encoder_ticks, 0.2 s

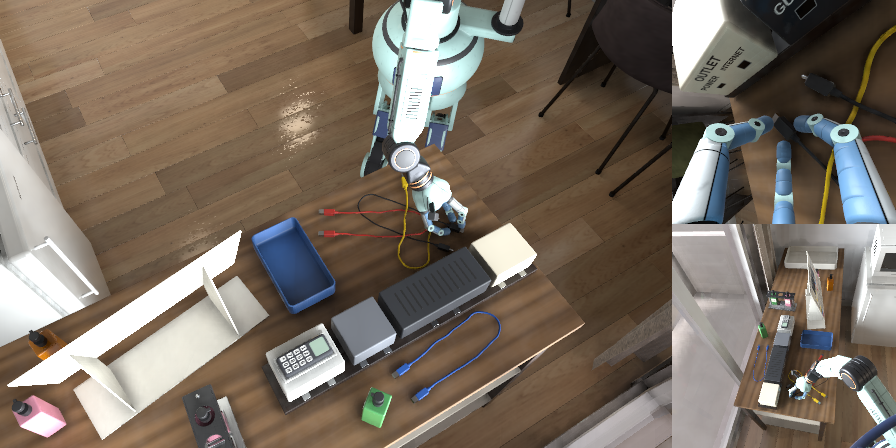R joints -3 45 99 69 41 45, 523 186 20, 12 63 -77, -15 -76 -64, 28, tips 0 -22 146, 19 11 146, -19 11 146. Torso joints 280. Base. Camera 1274 105 1190, -49 -14 -86, -28 96 0
2013,2565,3171,2834,2517,2557,28,0,-22,146,19,11,146,-19,11,146,280,0,0,2048

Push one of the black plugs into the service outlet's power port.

2011,2568,3169,2835,2516,2558,20,0,-18,146,15,9,146,-15,9,146,280,0,0,2048
